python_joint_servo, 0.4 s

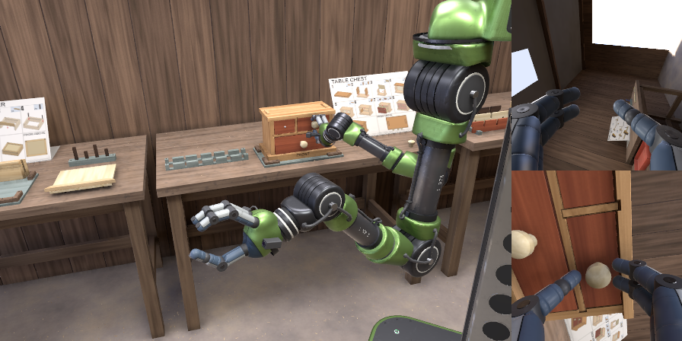R joints 2 -2 117 -34 -77 43, 585 -399 954, 67 -75 1, -4 -1 100, 37, tips 0 -28 146, 12 27 146, -12 26 146. L joints 55 0 135 1 -71 0, 390 664 1114, 56 79 25, 15 21 -97, 40, tips 0 29 145, 12 -28 147, -12 -28 147. Torso joints 540. Base. Camera 28 1109 1489, 45 -79 -41, -88 -47 -5
right.servo_j([0.038, -0.027, 2.050, -0.589, -1.344, 0.749])
right.gripper.move(0.037)
right.move_thumb(0.000, -0.028, 0.146)
right.move_index(0.012, 0.027, 0.146)
right.move_middle(-0.012, 0.026, 0.146)
left.servo_j([0.967, 0.004, 2.364, 0.010, -1.237, -0.006])
left.gripper.move(0.040)
left.move_thumb(0.000, 0.029, 0.145)
left.move_index(0.012, -0.028, 0.147)
left.move_middle(-0.012, -0.028, 0.147)
torso.move(0.540)
base.move(0.000, 0.000, 0.000)

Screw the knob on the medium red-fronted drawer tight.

right.servo_j([-0.070, 0.076, 1.839, -1.242, -1.660, 0.108])
right.move_thumb(0.000, -0.027, 0.146)
